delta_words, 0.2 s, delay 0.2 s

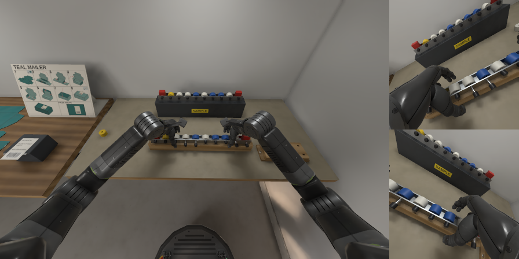R 156 497 410, -17 99 0, 2 0 100, 73, tips 15 3 124, 24 90 125, 6 91 125, -9 40 63, -22 40 57. L -87 500 411, 21 98 0, -1 1 -100, 73, tips 15 -3 124, 23 -91 125, 6 -92 125, -10 -40 63, -21 -39 58. Base. Head 0 45. Camera 585, 0 73 68, 100 0 0

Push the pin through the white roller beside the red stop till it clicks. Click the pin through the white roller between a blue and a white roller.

R right 40 down 5 near 1 ccw 1 tipright 13 close 1t501500500i500499500m500499500r499501503l501499503 L right 39 down 4 ccw 1 close 1t500501500i500502500m500501500r500500503l500500502 B500500500
